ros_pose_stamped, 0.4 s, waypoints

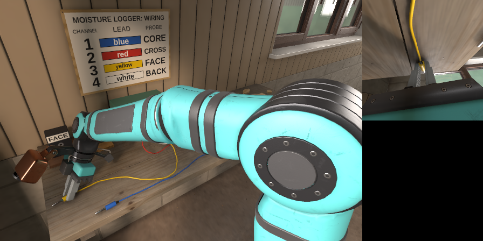R 493 456 15, -27 42 -87, -85 -53 0, 12. Camera -3 241 540, 83 -23 -51, -25 -97 2
pose: {position: {x: 0.4930, y: 0.4565, z: 0.0154}, orientation: {x: -0.846, y: 0.466, z: 0.227, w: 0.124}}
gripper: {position: 0.0123}

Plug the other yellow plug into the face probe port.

pose: {position: {x: 0.5186, y: 0.4601, z: 0.0790}, orientation: {x: -0.723, y: 0.641, z: 0.191, w: 0.172}}
gripper: {position: 0.0003}
